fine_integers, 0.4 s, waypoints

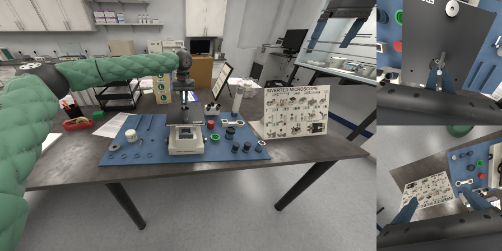R 678 -529 1376, 0 0 -100, 0 100 0, 110. L 793 3 1097, -1 1 -100, -3 100 1, 12. Base. Head -1 36. Camera 150 -6 1416, 80 -2 -60, -3 -100 0
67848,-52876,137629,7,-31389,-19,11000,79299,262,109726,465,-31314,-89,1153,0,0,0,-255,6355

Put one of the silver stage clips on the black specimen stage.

67784,-52855,137662,12,-31407,-9,11000,83016,-6618,109265,473,-31402,-43,0,12,11,-4,-256,6354
